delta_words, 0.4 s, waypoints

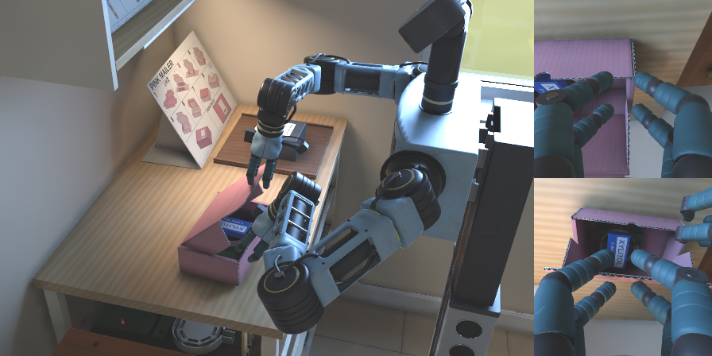R -3 834 1187, -15 99 5, -22 2 -98, 14, tips 19 -15 131, 19 15 131, -19 16 131, -19 -15 131. L -27 947 1067, -48 86 17, -37 -2 -93, 18, tips 18 18 131, 19 -17 131, -19 -17 131, -19 17 131. Base. Camera 1062, 1 58 82, 100 -1 0

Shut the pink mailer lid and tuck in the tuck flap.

R right 0 open 1t500500500i500501500m500501500r500500500 L left 9 up 2 near 21 tipnear 1 tipright 2 close 11t500497499i500506498m500505498r500495498 B500500500
